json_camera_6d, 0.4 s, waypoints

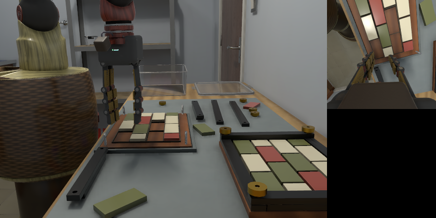R -91 12 704, 3 97 24, 96 3 -27, 48. Camera 268, -3 -97 -24
{"arm": {"position": [-0.091, 0.012, 0.704], "rotation": [0.266, -0.245, 0.932, 0.963, 0.033, -0.266], "gripper": 0.048}}

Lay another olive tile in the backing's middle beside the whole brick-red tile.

{"arm": {"position": [-0.076, 0.053, 0.541], "rotation": [0.594, -0.205, 0.778, 0.804, 0.114, -0.584], "gripper": 0.048}}
